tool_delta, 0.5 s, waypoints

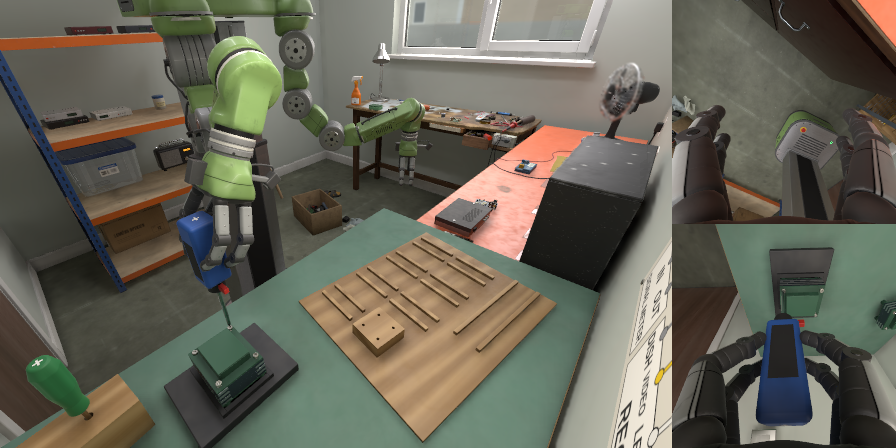R -196 281 370, -30 90 -32, 72 0 -69, 35, tips 18 -26 145, 18 25 146, -18 26 146, -18 -25 146. L 269 528 1194, -1 100 0, -15 0 -99, 126, tips 18 74 147, 18 -74 147, -18 -74 147, -18 74 147. Base. Camera 1378, -2 54 84, 100 3 0

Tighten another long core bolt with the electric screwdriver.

R503500508501501500485t500523492i501469487m501466486r501533485 L501501500500500500500 B500500500
